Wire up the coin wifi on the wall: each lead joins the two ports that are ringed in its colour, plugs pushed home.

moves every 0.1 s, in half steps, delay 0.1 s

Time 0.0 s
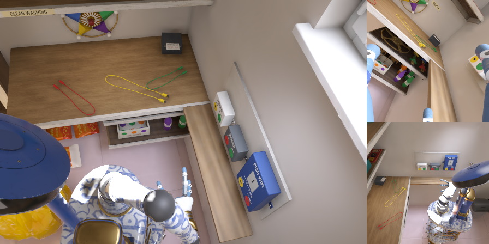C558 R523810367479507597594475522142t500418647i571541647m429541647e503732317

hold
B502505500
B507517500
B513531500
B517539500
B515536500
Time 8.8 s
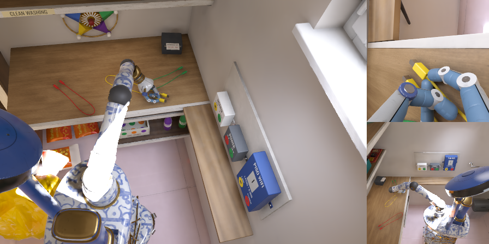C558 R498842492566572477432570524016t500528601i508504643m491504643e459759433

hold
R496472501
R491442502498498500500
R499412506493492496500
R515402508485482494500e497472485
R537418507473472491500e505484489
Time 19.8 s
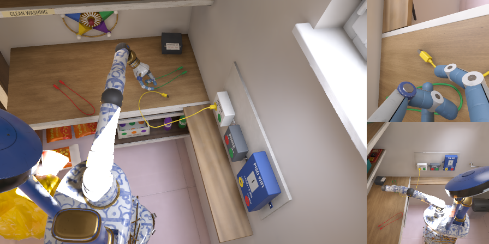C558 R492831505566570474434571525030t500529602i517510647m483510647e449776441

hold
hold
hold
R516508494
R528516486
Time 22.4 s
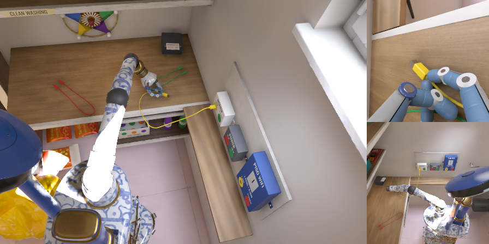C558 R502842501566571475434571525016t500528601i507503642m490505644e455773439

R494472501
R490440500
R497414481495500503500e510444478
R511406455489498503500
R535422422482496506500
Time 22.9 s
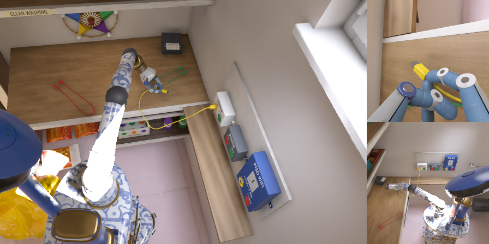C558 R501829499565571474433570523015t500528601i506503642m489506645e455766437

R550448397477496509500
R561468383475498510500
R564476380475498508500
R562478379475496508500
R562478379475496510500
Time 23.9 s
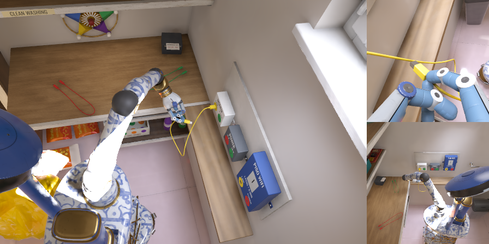C558 R531812441558565451422562489015t500528601i506503641m489506645e468731407

R560480381473496510500
R558478380469494507500
R552476381468490506500
R543474375462486503500
R537474373458482502500
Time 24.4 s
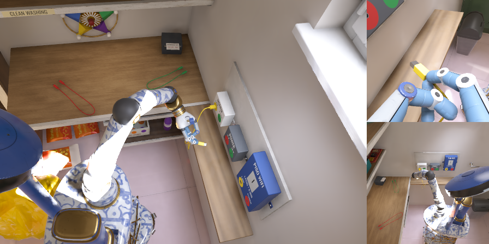C558 R546806409558554439420551469015t500528601i506503641m489506645e471724394

R529472373453478499500
R523472374449476498500
R519472371445474497500
R521470371445474497500
R527472383449474498500
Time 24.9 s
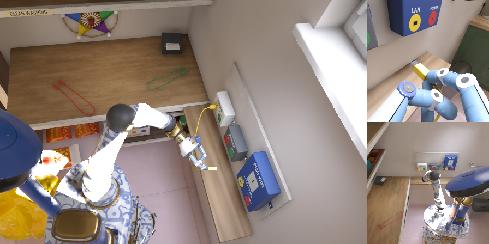C558 R554798375572525436431530434015t500528601i506503641m489506645e468719384

R533476399457478500500e514496468
R541484434469484499500
R549490467482490498500
R550496496
R544498507498498500500
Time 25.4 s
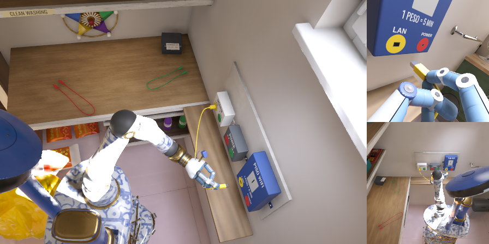C558 R564793357581507442442509419015t500528601i506503641m489506645e471719378

R527498507
hold
hold
hold
hold
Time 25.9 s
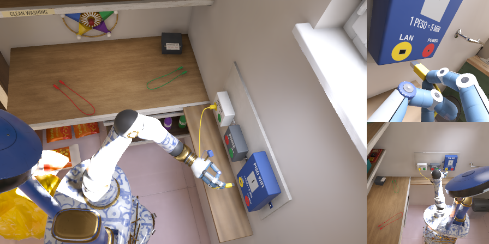C558 R569793358582507443442509419015t500528601i506503641m489506645e474720380

hold
hold
hold
hold
R502498500504500499500
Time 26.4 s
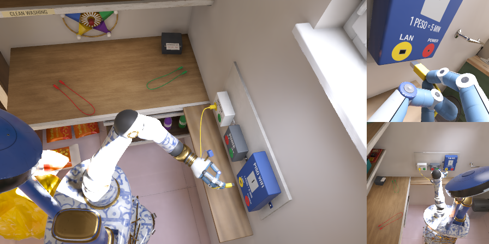C558 R569793358582507443442509419015t500528601i506503641m489506645e474720380

R505498503509500498500
R507498504511498498500
R507498504513498499500
R507496504513498497500
R507496504511498497500
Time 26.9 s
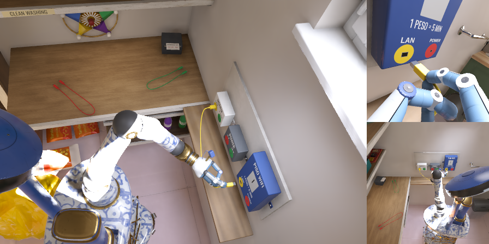C558 R571792359582511444443517419015t500528601i506503641m489506645e473719379

R509498504509500498500
R511498505
R514500503502500500500
R514500503
R512500503
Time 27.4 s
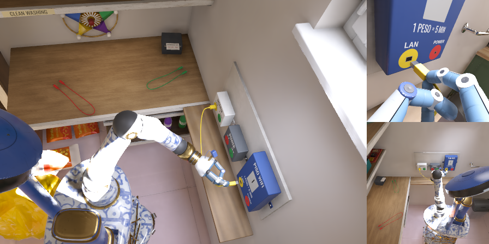C558 R573792360582513445443522420015t500528601i506503641m489506645e474719378

R512500503
R510500502
R510498502
R506498501
hold
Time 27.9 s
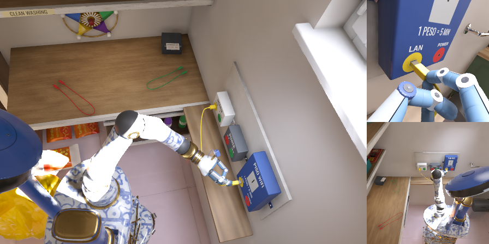C558 R576792360582513445443521420015t500528601i505503641m489506645e475720379

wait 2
R504500501t500501501
R508500502
R509500504
R509500504
R511500505i492496495m508498497
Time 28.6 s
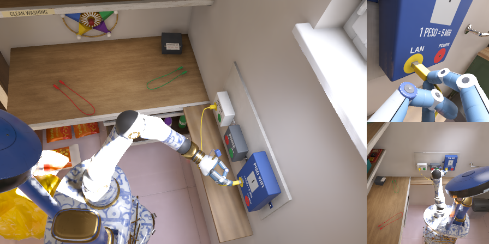C558 R577792361582513445443522421017t500529602i505505642m489508645e476721379

R514500503
R514500503
R513500505
R515500506
R517500506
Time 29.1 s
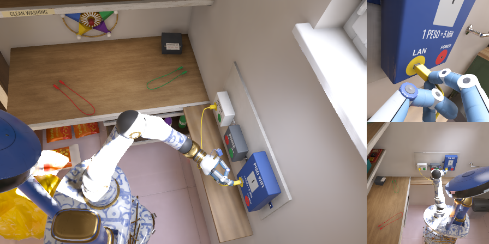C558 R578792361582513444443522421019t500529602i506507642m490510645e477721380

R517500504
R519500505
Rm507493496
Rm507493496
hold
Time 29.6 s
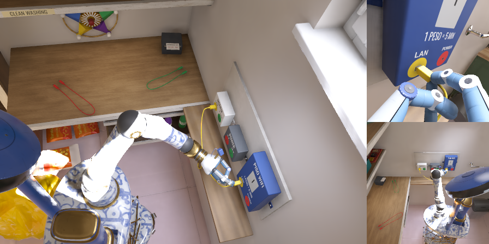C558 R579791362582513444443521421022t500529602i506509643m490513646e477722380

hold
Ri484484487m515484490
Ri483483486m516483488
Rm516484488
hold
R517502508
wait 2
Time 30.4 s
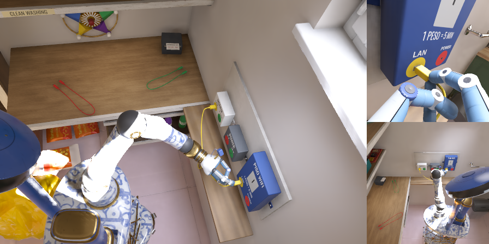C558 R579791361582513444442521421019t500529602i507506642m491510645e477722380

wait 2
R518502509
R522504510
R524504510
R520504509
R522504510
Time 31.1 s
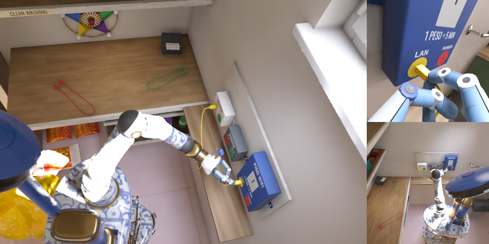C558 R579792361582513444442522421018t500529602i506505642m490508645e478722381

R524504510
hold
hold
R517504506
R510504502
R504502501
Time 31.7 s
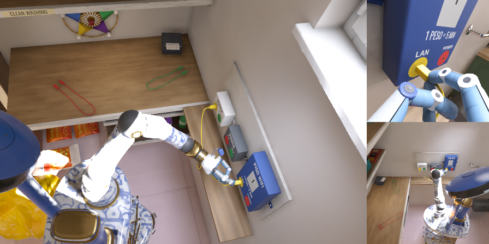C558 R579792362582513444442522421018t500529602i507505642m490508645e478722381

R500502500
R494500499
R490500500
Ri483492488
R495498503i484492487
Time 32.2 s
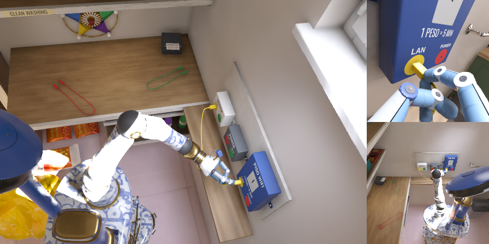C558 R578792360582513445443522421014t500529602i506498641m490501643e477721380

Ri484492487m516494490
Ri484491487m516493490
Ri502501501m499500498
Ri516510503m489508498
Ri513510502m490509498
Ri516512503m487511500
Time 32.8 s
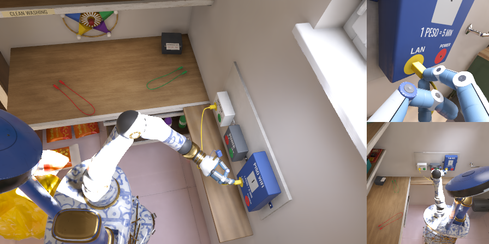C558 R578792361582513445443521420017t500529602i509498641m488500641e476721380

Ri505507503m496505504
Ri500504503m501502505
Ri496501502m505500504
Ri496500501
Rm503500501
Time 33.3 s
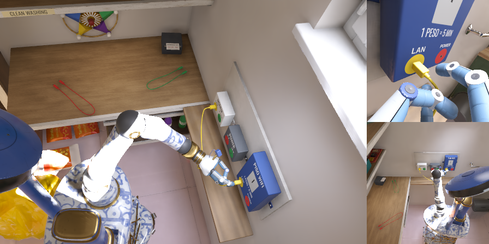C558 R578792361582513445444522420033t500529602i520510646m480510646e476721380

hold
hold
R476494515
R451492533500498500500
R433498562503490505500
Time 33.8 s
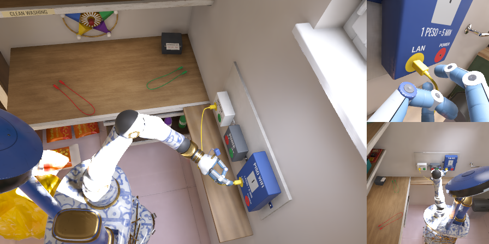C558 R574791363583513445444522420030t500529602i517510646m483510647e475720380

R432510584505482512500
R440524603510472517500
R450536613511464521500
R461542616513460524500
R465544617515458524500
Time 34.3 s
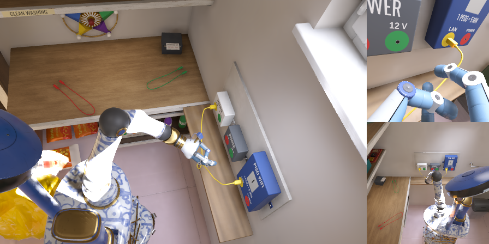C558 R559797387590527466460521411030t500529602i517510646m483510647e463716378

R463544617514458526500
R459544618512458526500
R454542614512458526500
R444540612512460526500
R433536607510462525500
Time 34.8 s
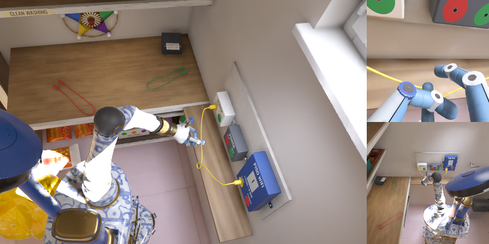C558 R548809418587548503488526404029t500529602i517509646m483510647e459715378

R425532603509462523500
R422530600507464522500e496500501
R418528599507466522500e501502504
R417528597507466522500
R414528598506466524500
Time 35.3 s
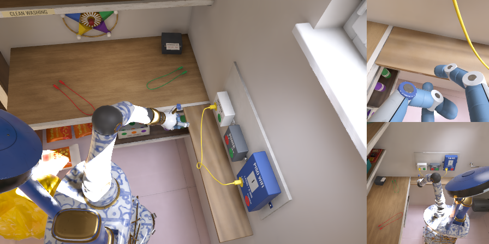C558 R528817445571563531512532406029t500529602i517509646m483510647e458715379

R411526596506466524500
R407526593504466524500
R401522585505466522500
R396520580505466522500
R390516570503468521500
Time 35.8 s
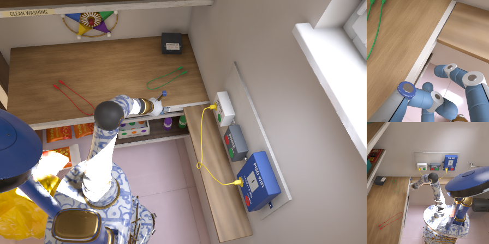C558 R502824468546573551531540414029t500529602i517509646m483510647e458717385

R385514565501470521500
R382510562503470521500
R382510560503470521500
R382510560501470521500
R381510557501470521500
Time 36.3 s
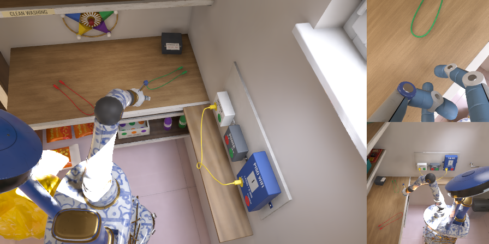C558 R472828484518578560544548424029t500529602i517509646m483510647e457719391

R380508553501470521500
R378506546501470523500
R376502538501470523500
R372498528499470520500
R370496520499470520500
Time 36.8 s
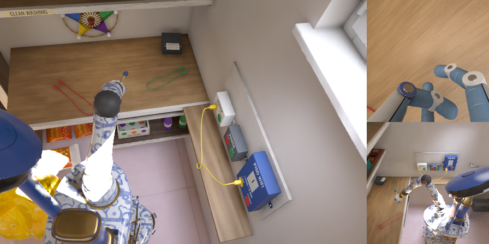C558 R439830496487579561553557437029t500529602i517509646m483510647e454723400

R367494513499470520500
R371494507499470520500
R369492505497470520500
R369494507497472520500
R372498508497472520500
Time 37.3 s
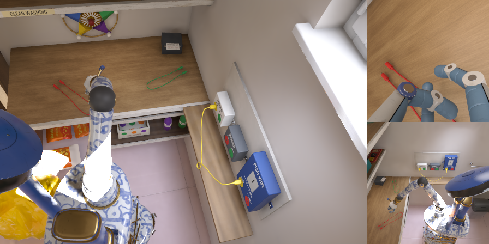C558 R404829498459575552557565450029t500529602i517509646m483510647e448726407

R384506511498476518500
R404512514499482514500
R434522517500490508500
R460528519501496504500
R480520514
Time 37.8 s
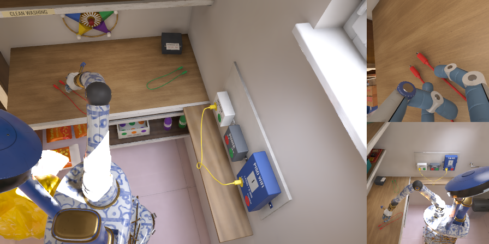C558 R379832501443571542557571458029t500529602i517510646m483510647e443734417

hold
hold
hold
hold
R500500500
R493504502
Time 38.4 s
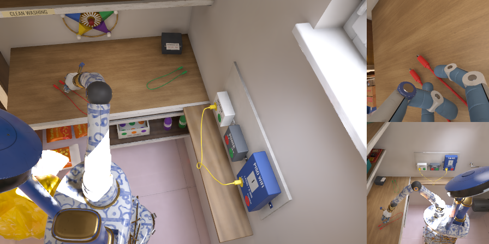C558 R377834502443570543556571458029t500529602i517510646m483510647e442737420

R479510509
R470518513500498500500
R470522515
R478522513
R486518507
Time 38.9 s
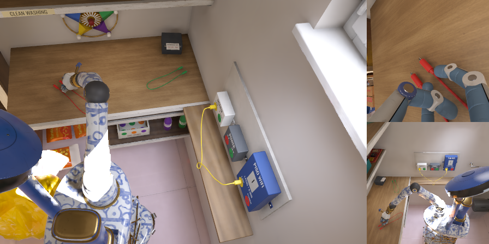C558 R372838504442570542557571459029t500529602i517510646m483510647e439741423

R493516502
R498516501500500500500
R500514502
Ri499502501m500503501
Ri499505503m500507502
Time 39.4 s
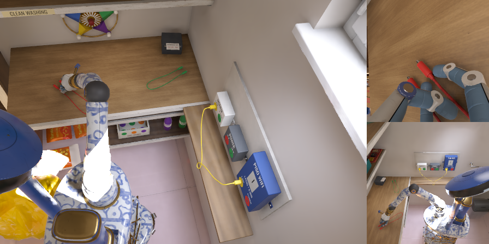C558 R370841505442570542557571459027t500529602i517507645m483506646e439744426

Ri500509504m500511503
Ri501512504m500514503
Ri484496493m517497493
Ri482494490m519495490
Ri485494492m514495492
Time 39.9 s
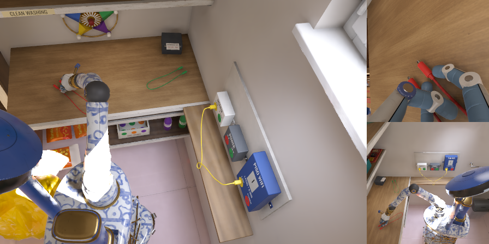C558 R370841505442570542557572459024t500529602i513507646m486507646e439744426

Ri492499496m506501497
Ri490500496
Ri490499495m508501497
hold
hold
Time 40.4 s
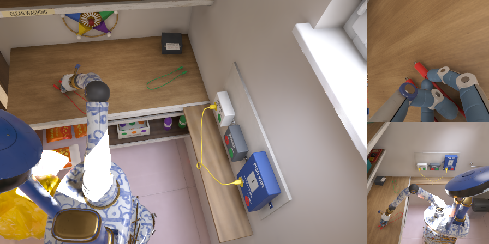C558 R370842505442570542557571459016t500529602i508503643m491504643e439745426

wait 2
R506474493500500502500
R512444484501500506500
R521410474500500510500
R524394469499500514500
R527380465498502516500
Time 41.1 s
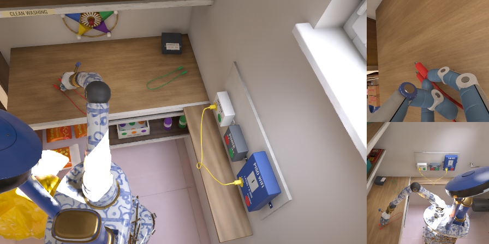C558 R372832503440568542554573459016t500529602i508504643m491504643e441738421

R527378465498502516500
R527376463498500516500
R527376463498500516500
R529374464498500516500
R527376465498500516500
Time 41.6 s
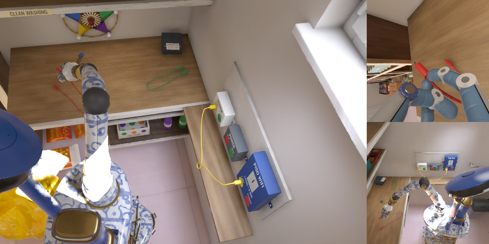C558 R379800494432559543542580457016t500529602i508504643m491505643e444721400

R527374465498500516500
R527374465498500516500
R527374465498500516500
R527374463498500516500
R527374463500500516500
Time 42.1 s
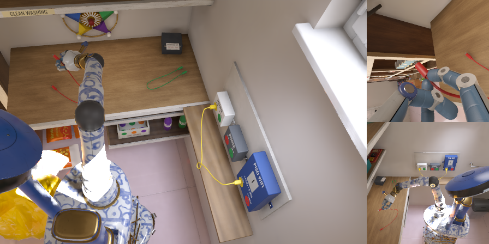C558 R386768485425550543531584455016t500529602i508504643m491505643e444714380

R527374463500500518500
R527374465498500518500
R527374465498502516500
R529374464500502516500
R534378463500502518500
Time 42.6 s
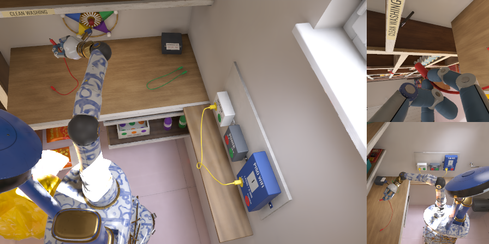C558 R393735476419540544518587454016t500529602i508504643m491505643e442711366

R550388463496506517500
R569402463493512519500
R595430466491522518500
R612460472487528518500
R623486477486534517500
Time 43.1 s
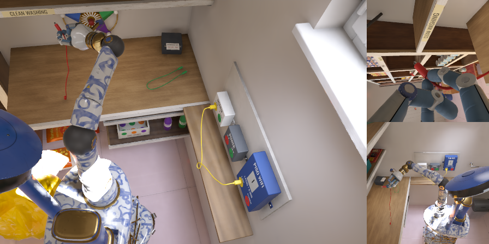C558 R409708466419529551500586449016t500529602i508504643m491505643e440711358

R629502478484536515500
R628510480485536513500
R628512482483536512500
R632512483482536514500
R630512480482536514500
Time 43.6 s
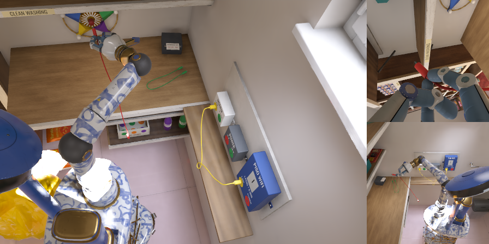C558 R442708461434528570471577443016t500529602i508504643m491505643e439711352

R628516480485536513500
R624520475485538513500
R620534465485540513500
R611550457485540511500
R597568448487540511500e477502486
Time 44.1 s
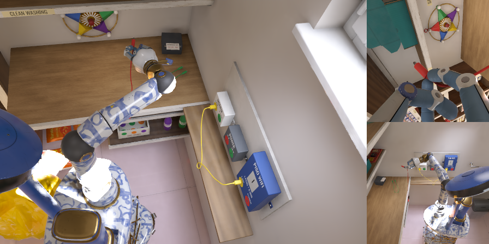C558 R475712455456532584444563447016t500529602i508504643m491505643e440711353

R584580442489540510500
R571586437490540508500
R566590434490538508500
R564590433490536508500
R565592436490538508500
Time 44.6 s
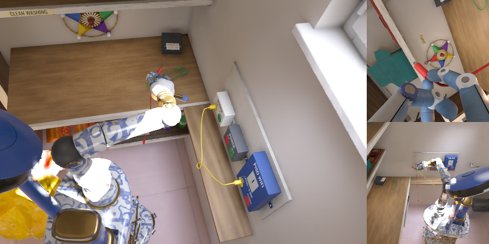C558 R498733439484537592423553465016t500529602i508504643m491505643e433712348

R565592436490538508500
R566592434490538508500
R568590434490538508500
R565590436490538508500
R563590435490536508500
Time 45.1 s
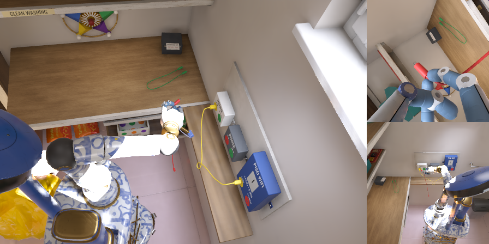C558 R516757422512543589411545490016t500529602i508504643m491505643e431713347

R565590436492538508500
R569590439492538508500
R570586443490536508500
R573574452492530508500
R574560467494524507500
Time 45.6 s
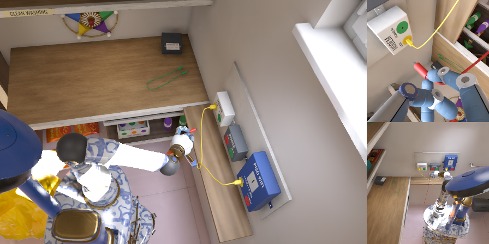C558 R533781405536551578409539516016t500529602i508504643m491505643e439711351

R570544484495518503500
R558526498496510501500
R554512507
R553506511
R550504514
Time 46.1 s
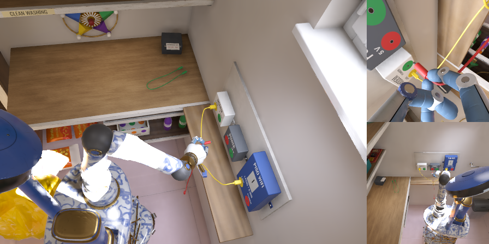C558 R550791401543555571411536526016t500529602i508504643m491505643e455712360

R542504512
R525502506
R510500502
hold
hold
